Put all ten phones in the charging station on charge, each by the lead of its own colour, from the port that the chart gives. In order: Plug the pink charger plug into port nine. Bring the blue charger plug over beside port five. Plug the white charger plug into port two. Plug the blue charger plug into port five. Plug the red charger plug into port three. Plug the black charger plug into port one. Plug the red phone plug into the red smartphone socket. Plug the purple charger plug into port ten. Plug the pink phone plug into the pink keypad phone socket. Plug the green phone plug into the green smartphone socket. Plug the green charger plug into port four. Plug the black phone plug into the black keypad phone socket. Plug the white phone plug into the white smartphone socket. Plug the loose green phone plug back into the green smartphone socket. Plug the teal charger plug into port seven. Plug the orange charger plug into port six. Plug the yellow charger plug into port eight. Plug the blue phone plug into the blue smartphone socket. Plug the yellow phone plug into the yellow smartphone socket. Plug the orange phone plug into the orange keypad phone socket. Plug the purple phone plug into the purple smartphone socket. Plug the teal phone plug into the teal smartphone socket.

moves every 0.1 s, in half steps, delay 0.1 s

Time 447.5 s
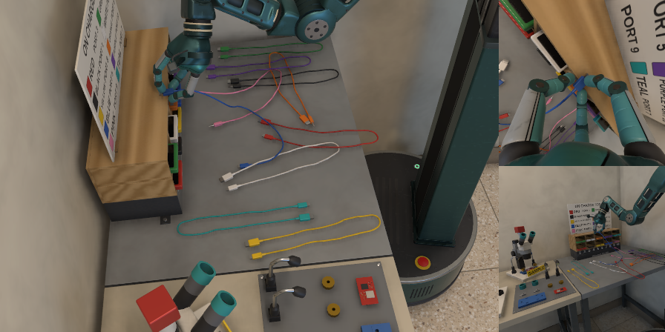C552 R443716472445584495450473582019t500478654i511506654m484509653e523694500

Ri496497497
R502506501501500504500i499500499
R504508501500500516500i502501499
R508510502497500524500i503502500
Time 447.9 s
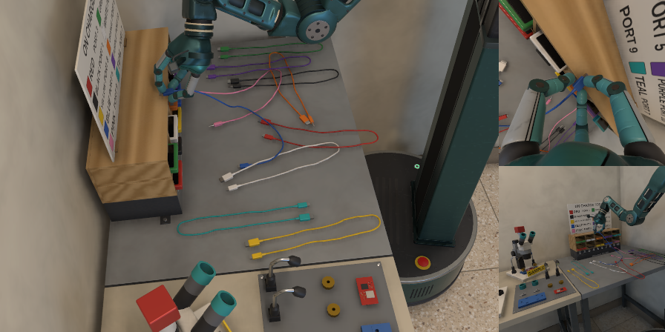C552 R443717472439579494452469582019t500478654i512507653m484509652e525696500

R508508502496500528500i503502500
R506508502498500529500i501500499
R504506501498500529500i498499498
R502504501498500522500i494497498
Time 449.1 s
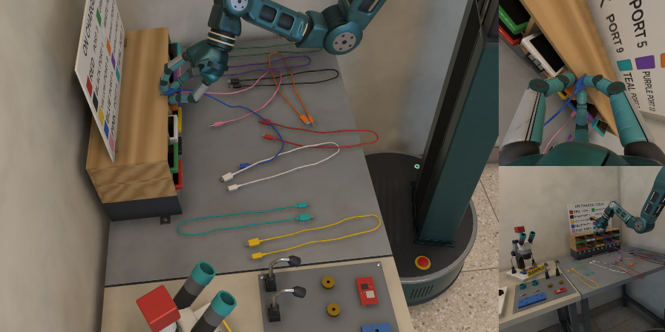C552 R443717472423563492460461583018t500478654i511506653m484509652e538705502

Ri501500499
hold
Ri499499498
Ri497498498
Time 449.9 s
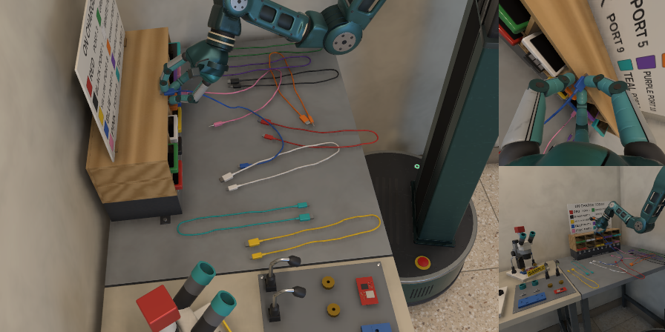C552 R443717472423563492460461583018t500478654i511506653m484509652e538705502

Ri495497499
R502504501i495497498
hold
Ri496498497
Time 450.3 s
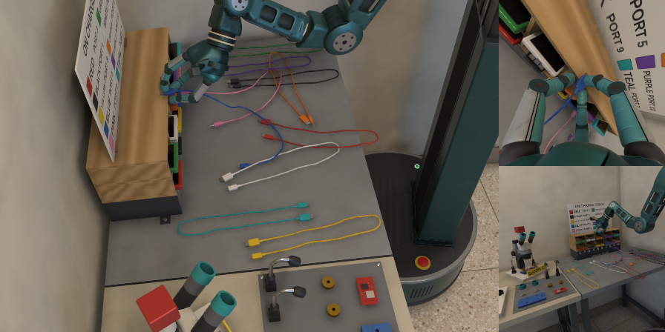C552 R444717472423563492460461583018t500478654i511506654m484509652e539705502

Ri497498498
Ri498499498
Rt500505499i498499498
Rt500508498m504498500
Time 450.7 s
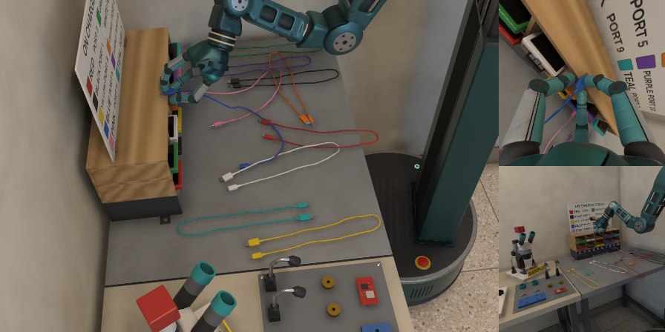C552 R444718472423563492460461583018t500479654i512507653m484509652e539705502

Ri496498497
Rt500506498i495497498m504498500
Rt500508497i494496498m504498500
Rt500510496i495497499
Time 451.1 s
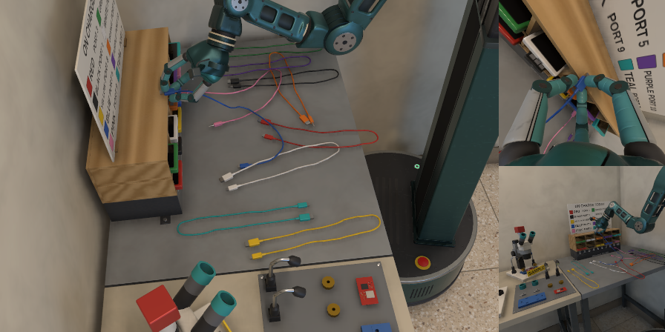C552 R444718472423563492460461583015t500484653i512507653m485508654e539705502

Rt500511495m505497499
Rt500512495i494497499m507496498
Rt500511495i493496498m509495496
hold
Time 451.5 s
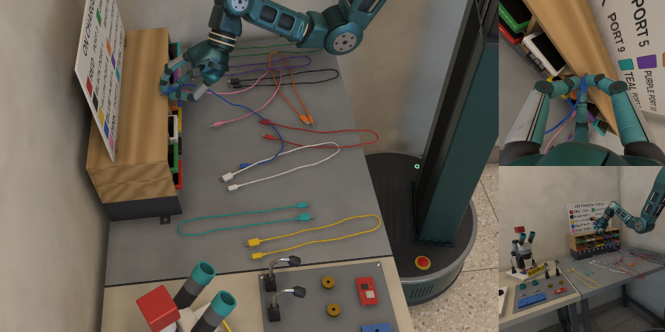C552 R444718472423563492460461583008t500492650i514508655m488507654e539705502

Rt500491503m502499498
Rt500487505i493496497
Rt500486505
R500502500500500500500t500496501i493496497m502499498
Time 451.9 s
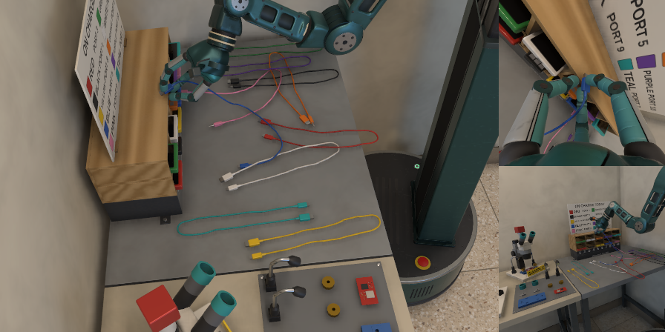C552 R444718472423563492460461583015t500481654i513508655m488507653e539705502

Rt500503499m503498498
Rt500506498i494496497m504498497
hold
hold
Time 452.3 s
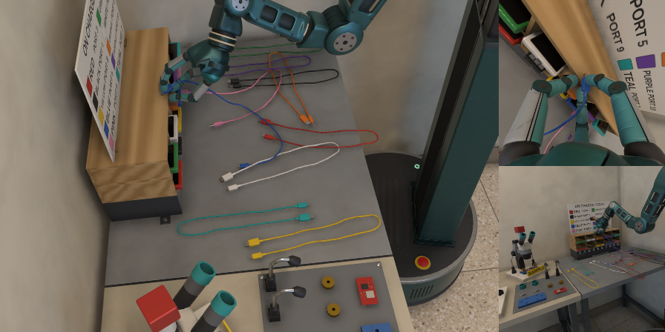C552 R444718472422563492460461583012t500485653i513508655m489506652e539705502

hold
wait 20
Rt500498500i498499499m499501500
Rt500494499i499500500m496502499
Rm496502500
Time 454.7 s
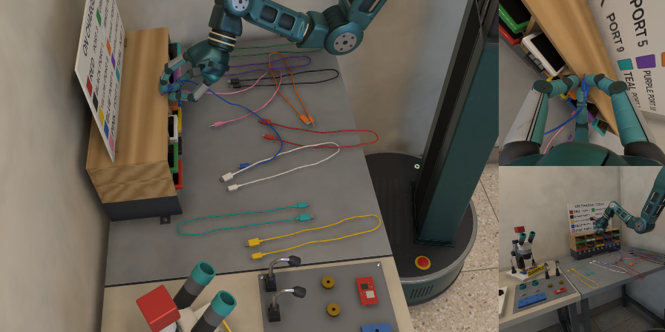C552 R444718472423563492460461583014t500484653i514508655m488507652e539705502

Rt500493500i499500500m496502499
Rm496502500
Rm496502500
Rm496502499
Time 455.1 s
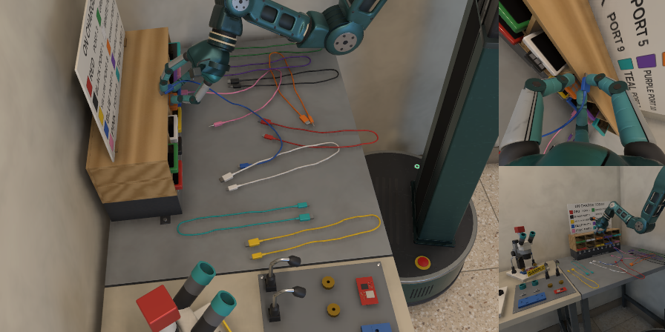C552 R444718472423563492460461583023t500477652i514508655m483510652e539705502

Rm495503499
Rm494503500
Rm494503501
hold
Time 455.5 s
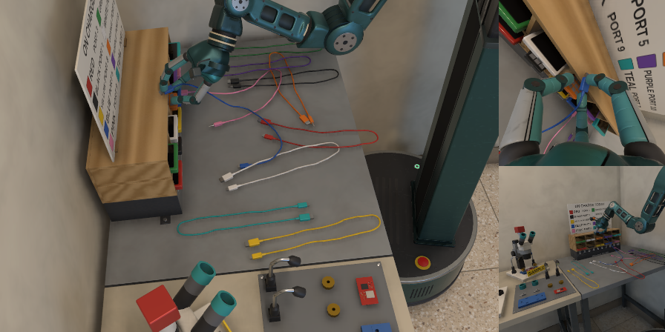C552 R444718472423563492460461583028t500476652i514508655m476514651e539705502

hold
R498498499501500488500
R498496499503500476500
R496494499504500472500
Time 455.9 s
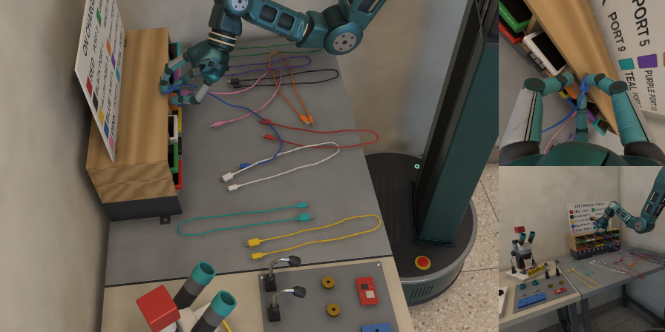C552 R444717472428569493457464583030t500476652i514508655m474515652e535703502

R496494499502500471500
R496494499502500471500
R496494501502500471500
R496494499504500472500
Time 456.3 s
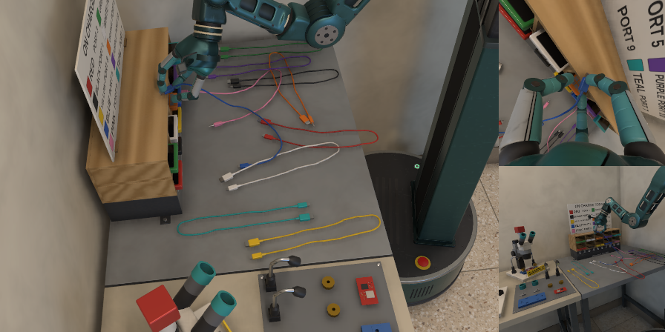C552 R444717472441581494451471582030t500476652i514508655m474515652e525695500

R496494499504500472500
R498496499501500482500
hold
hold
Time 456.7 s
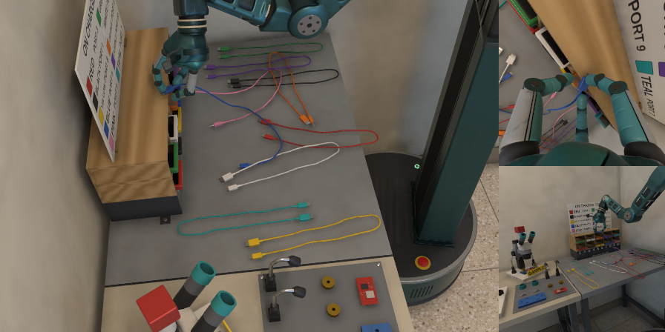C552 R444716472455589496447477582029t500476652i514508655m474515652e518690499

hold
hold
hold
hold
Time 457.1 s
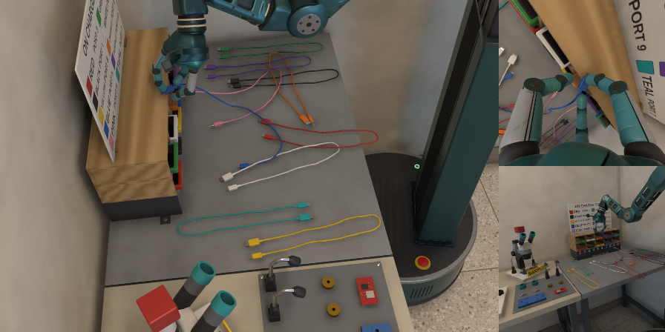C552 R444716472455589496447477582030t500476652i514508655m474515652e518690499

hold
R500502500
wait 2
R500502500i496498497
hold
Ri495497497
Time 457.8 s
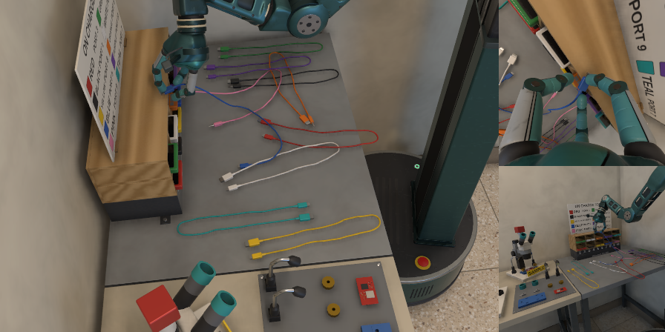C552 R444716472455589496447477582029t500476652i513508654m474515652e519690499

Ri493496496
Ri492496496
Ri492496496
Ri495497498
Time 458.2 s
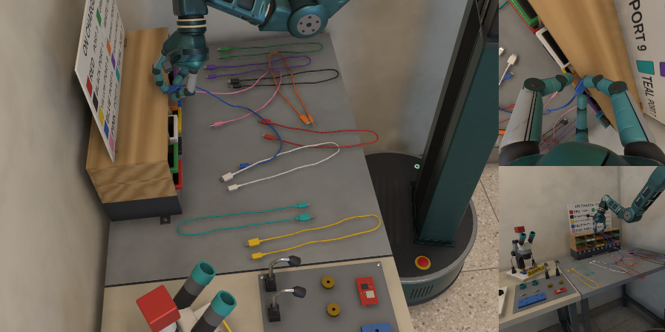C552 R444716472455589495447477582025t500476652i507504650m474515652e519690499

Ri498499500
Ri503502503
Ri508505504
Ri509505504
